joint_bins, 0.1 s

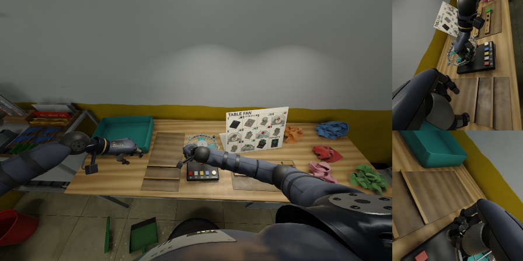R joints 29 28 -65 100 10 -60 49, 480 -48 139, 1 2 -100, 95 32 2, 0, tips 11 35 124, 22 56 125, 7 44 63, -10 42 56, -22 42 51. L joints 62 65 -81 113 90 -46 -29, 449 200 291, 0 0 -100, -36 93 0, 26, tips 15 -19 125, 15 -75 125, 6 -43 74, -10 -40 66, -22 -39 59. Torso joints 916. Camera 123 -16 823, 62 -13 -77, -21 -98 0

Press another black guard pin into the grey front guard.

128 127 128 126 128 129 128 0 128 128 128 128 128 128 128 128 128 128 128 128 128 128 128 128 128 128 127 128 128 128 68 128 128 128 128 128 128 128 128 128 128 128 128 128 128 128 128
